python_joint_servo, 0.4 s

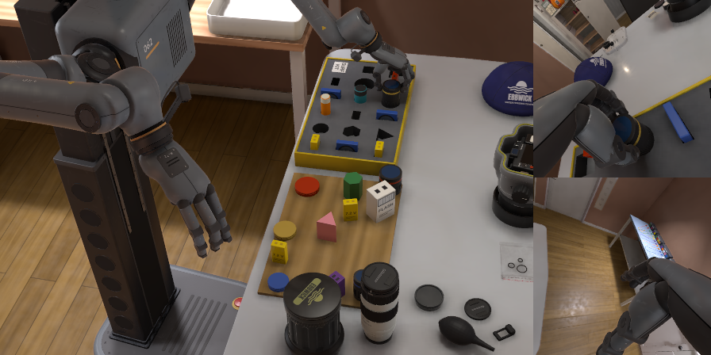R joints 63 138 -55 109 -73 65 -152, 421 -477 600, -1 0 -100, 87 -50 -1, 96, tips 17 -13 122, 29 106 123, 6 107 125, -18 107 121. L joints 14 81 -65 80 14 -9 88, 484 560 104, 0 0 -100, -97 -26 0, 46, tips 17 -13 124, 26 -76 125, 6 -76 125, -14 -43 56. Torso joints 761. Base. Camera 894 -1243 1517, -30 66 -69, 93 35 -7
right.servo_j([1.094, 2.409, -0.958, 1.906, -1.269, 1.126, -2.654])
right.gripper.move(0.096)
right.move_thumb(0.017, -0.013, 0.122)
right.move_index(0.029, 0.106, 0.123)
right.move_middle(0.006, 0.107, 0.125)
right.move_ring(-0.018, 0.107, 0.121)
left.servo_j([0.240, 1.419, -1.131, 1.394, 0.236, -0.163, 1.539])
left.gripper.move(0.046)
left.move_thumb(0.017, -0.013, 0.124)
left.move_index(0.026, -0.076, 0.125)
left.move_middle(0.006, -0.076, 0.125)
left.move_ring(-0.014, -0.043, 0.056)
torso.move(0.761)
base.move(0.000, 0.000, 0.000)

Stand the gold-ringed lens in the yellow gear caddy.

right.servo_j([1.094, 2.410, -0.959, 1.906, -1.269, 1.126, -2.654])
left.servo_j([0.243, 1.437, -1.134, 1.413, 0.243, -0.166, 1.542])
left.gripper.move(0.067)
left.move_thumb(0.017, -0.003, 0.124)
left.move_index(0.027, -0.088, 0.125)
left.move_middle(0.006, -0.089, 0.125)
left.move_ring(-0.014, -0.040, 0.062)
